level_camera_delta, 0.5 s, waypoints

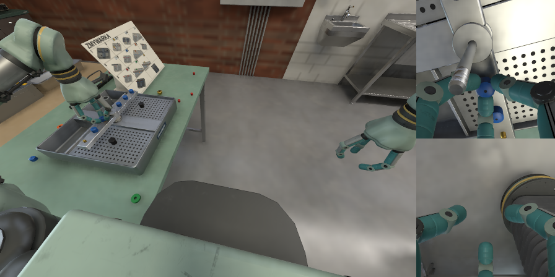R 451 369 227, 0 100 0, -66 0 -75, 48, tips 0 -32 147, 28 16 147, -28 16 147. L -399 353 388, 0 100 0, 100 0 6, 14, tips 0 15 146, 13 -7 146, -13 -8 146. Base. Camera 472, 0 78 63, 100 0 0

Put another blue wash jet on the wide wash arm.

R500500500500500500501t500500500i500500500m499499500 L500503500500500500486t500490495i488508493m511506494 B500500500
